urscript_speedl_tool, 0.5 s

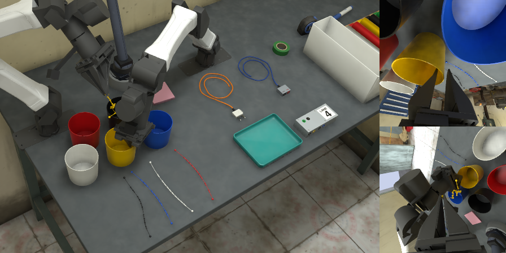R -122 920 860, 59 73 -34, -71 67 21, 5. L -39 1115 842, -16 93 -34, 94 3 -35, 20. Camera 1188, 8 77 64, 99 -10 0

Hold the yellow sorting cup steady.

speedl(in_tool([0.000, 0.000, 0.000, 0.00, 0.00, 0.00]), a=5) # right
rq_move(248) # right
speedl(in_tool([0.000, -0.001, -0.001, 0.01, 0.00, 0.00]), a=5) # left
rq_move(217) # left
